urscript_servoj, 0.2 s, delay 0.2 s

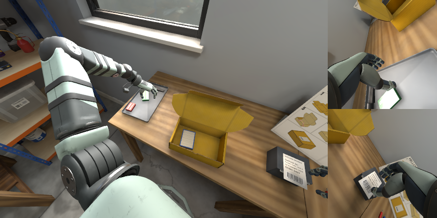R joints 152 90 38 124 50 2 -80, 458 -311 170, 18 9 -98, 88 42 21, 40, tips 12 13 104, 17 66 105, 3 65 105, -11 66 102. L joints 145 51 -17 89 -14 -39 -90, 466 434 91, 2 0 -100, -64 77 -1, 59, tips 13 -4 104, 17 -75 105, 3 -76 105, -10 -76 102. Torso joints 747. Base. Head 37 52. Camera 113 46 624, 49 38 -78, 61 -79 0
servoj([2.6503, 1.5670, 0.6685, 2.1706, 0.8702, 0.0406, -1.3926]) # right
rq_move(130) # right
set_thumb([0.012, 0.013, 0.104]) # right
set_index([0.017, 0.066, 0.105]) # right
set_middle([0.003, 0.065, 0.105]) # right
set_ring([-0.011, 0.066, 0.102]) # right
servoj([2.5278, 0.8987, -0.2929, 1.5599, -0.2433, -0.6812, -1.5629]) # left
rq_move(68) # left
set_thumb([0.013, -0.004, 0.104]) # left
set_index([0.017, -0.075, 0.105]) # left
set_middle([0.003, -0.076, 0.105]) # left
set_ring([-0.010, -0.076, 0.102]) # left
set_torso([0.747])
set_base([0.000, 0.000, 0.0000])
set_head([0.6531, 0.8999])

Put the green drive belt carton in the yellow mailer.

servoj([2.6528, 1.5732, 0.6708, 2.1723, 0.8762, 0.0402, -1.3952]) # right
set_index([0.018, 0.065, 0.105]) # right
set_middle([0.004, 0.065, 0.105]) # right
servoj([2.2415, 0.9761, -0.0854, 1.1792, -0.2878, -0.8405, -1.4951]) # left
set_thumb([0.013, -0.003, 0.104]) # left
set_index([0.017, -0.076, 0.106]) # left
